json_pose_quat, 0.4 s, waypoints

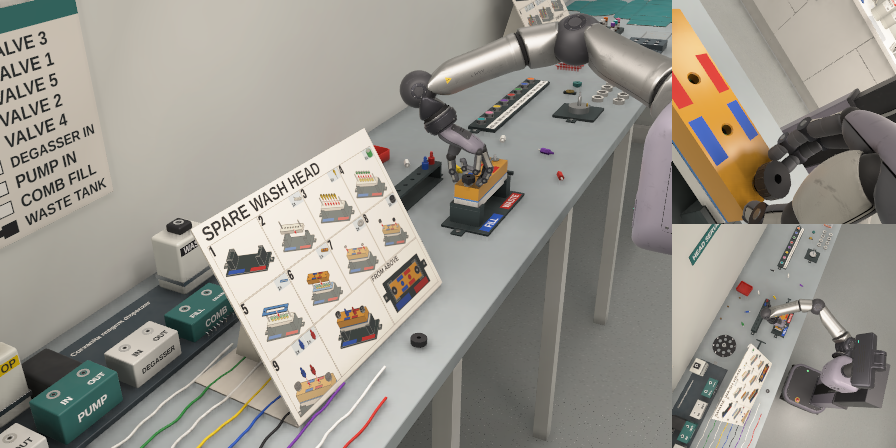R 477 -190 100, 1 0 -100, -98 -21 -1, 33, tips 13 16 104, 20 62 105, 6 62 105, -8 34 56. Base. Camera -52 1092 711, 49 -75 -45, -85 -53 -5
{"arm": {"position": [0.477, -0.190, 0.100], "rotation": [0.004, -0.778, 0.628, -0.002], "gripper": 0.033, "thumb": [0.013, 0.016, 0.104], "index": [0.020, 0.062, 0.105], "middle": [0.006, 0.062, 0.105], "ring": [-0.008, 0.034, 0.056]}, "base": [0.000, 0.000, 0.000]}

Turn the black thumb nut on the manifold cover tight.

{"arm": {"position": [0.476, -0.190, 0.100], "rotation": [0.000, -0.984, 0.176, 0.000], "thumb": [0.013, 0.017, 0.104], "index": [0.020, 0.063, 0.105]}}
